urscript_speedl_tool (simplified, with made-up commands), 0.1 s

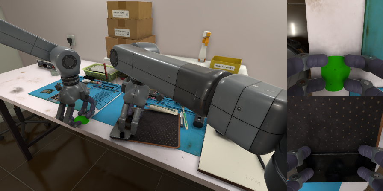R -43 393 482, -17 98 4, -21 0 -98, 84, tips 22 -52 176, 22 51 176, -22 52 176, -22 -51 176. L -265 426 522, 0 100 0, 45 0 89, 23, tips 22 22 155, 22 -20 154, -22 -24 156, -22 24 155. Camera 422, 0 50 87, 100 -1 0

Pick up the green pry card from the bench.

right: speedl(in_tool([0.000, 0.000, 0.000, 0.00, 0.00, 0.00]), a=5)
right: rq_move(113)
right: set_thumb([0.000, 0.000, 0.000])
right: set_index([0.000, 0.000, 0.000])
right: set_middle([0.000, 0.000, 0.000])
right: set_ring([0.000, 0.000, 0.000])
left: speedl(in_tool([0.000, 0.000, 0.000, 0.00, 0.00, 0.00]), a=5)
left: rq_move(223)
left: set_thumb([0.000, 0.000, 0.000])
left: set_index([0.000, 0.000, 0.000])
left: set_middle([0.000, 0.000, 0.000])
left: set_ring([0.000, 0.000, 0.000])
